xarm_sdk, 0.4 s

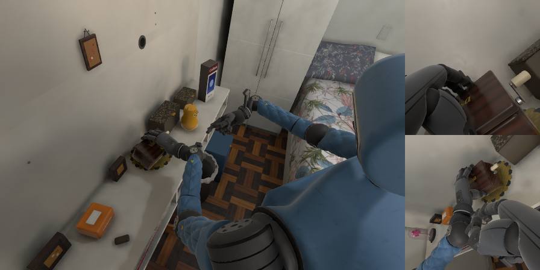R 533 -18 218, -74 68 -5, 59 61 -52, 0, tips 35 77 95, 30 110 120, 6 40 65, -13 38 59. L 678 227 91, 56 41 -72, -60 -41 -69, 96, tips 18 15 121, 29 -106 123, 6 -103 126, -18 -105 122. Camera -24 395 823, 64 -36 -68, -42 -90 9
right.set_servo_cartesian([533.0, -18.3, 217.9, -95.0, -58.3, 51.7])
right.set_gripper_position(0)
right.move_thumb(35.3, 77.3, 94.8)
right.move_index(29.6, 110.4, 120.5)
right.move_middle(5.6, 40.0, 64.6)
right.move_ring(-13.1, 38.0, 59.4)
left.set_servo_cartesian([677.7, 226.9, 91.3, -136.2, 0.9, -54.9])
left.set_gripper_position(850)
left.move_thumb(17.8, 14.9, 121.0)
left.move_index(29.1, -105.9, 122.9)
left.move_middle(5.6, -102.6, 125.5)
left.move_ring(-17.8, -105.3, 121.6)

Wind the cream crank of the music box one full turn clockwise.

right.set_servo_cartesian([532.6, -18.4, 218.2, -95.0, -58.3, 51.8])
right.move_thumb(35.8, 77.4, 95.4)
right.move_index(29.3, 110.1, 120.6)
right.move_middle(5.6, 39.9, 65.3)
right.move_ring(-12.9, 38.0, 59.3)
left.set_servo_cartesian([696.1, 239.3, 84.6, -152.1, 1.0, -55.4])
left.set_gripper_position(776)
left.move_thumb(14.7, -9.6, 123.8)
left.move_index(29.0, -71.3, 126.9)
left.move_middle(5.6, -82.2, 125.4)
left.move_ring(-21.8, -99.1, 122.8)
